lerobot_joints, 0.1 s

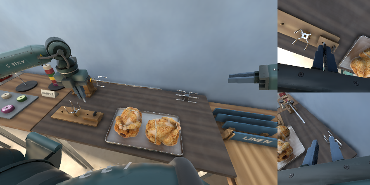R joints 57 44 -31 78 -73 75 -51, 586 -211 227, 30 84 -46, 94 -34 0, 26. L joints 105 87 -99 119 -86 95 52, 351 393 143, 0 -1 -100, 34 -94 1, 5. Torso joints 391. Base. Camera 108 29 476, 70 25 -67, 34 -94 0
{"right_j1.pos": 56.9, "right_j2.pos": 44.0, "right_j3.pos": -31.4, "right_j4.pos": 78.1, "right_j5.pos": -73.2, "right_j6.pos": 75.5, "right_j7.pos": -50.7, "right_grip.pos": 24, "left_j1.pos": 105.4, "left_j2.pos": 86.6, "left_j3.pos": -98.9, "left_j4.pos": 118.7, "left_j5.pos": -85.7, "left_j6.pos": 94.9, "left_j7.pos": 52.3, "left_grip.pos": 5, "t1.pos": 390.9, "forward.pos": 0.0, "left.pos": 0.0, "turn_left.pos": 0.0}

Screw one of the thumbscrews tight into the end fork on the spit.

{"right_j1.pos": 56.7, "right_j2.pos": 44.0, "right_j3.pos": -31.3, "right_j4.pos": 78.1, "right_j5.pos": -73.2, "right_j6.pos": 75.4, "right_j7.pos": -50.9, "right_grip.pos": 24, "left_j1.pos": 109.8, "left_j2.pos": 83.6, "left_j3.pos": -103.4, "left_j4.pos": 114.1, "left_j5.pos": -85.4, "left_j6.pos": 95.0, "left_j7.pos": 59.5, "left_grip.pos": 0, "t1.pos": 392.4, "forward.pos": 0.0, "left.pos": 0.0, "turn_left.pos": 0.0}
